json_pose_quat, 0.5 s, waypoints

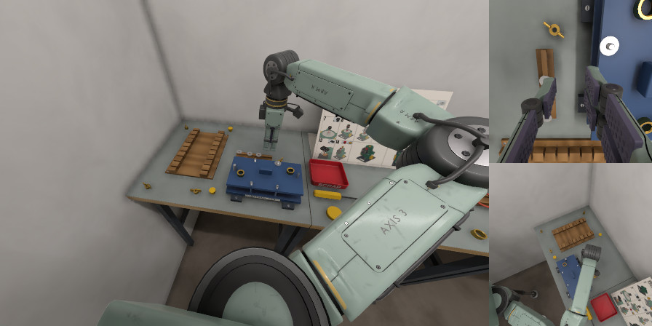R 700 -4 131, -1 0 -100, -100 0 1, 32. Base. Camera 234 13 520, 66 11 -74, 16 -99 0
{"arm": {"position": [0.700, -0.004, 0.131], "rotation": [0.003, 0.708, -0.706, -0.002], "gripper": 0.032}, "base": [0.000, 0.000, 0.000]}

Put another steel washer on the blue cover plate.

{"arm": {"position": [0.748, 0.034, 0.057], "rotation": [0.001, 0.708, -0.706, 0.000]}}
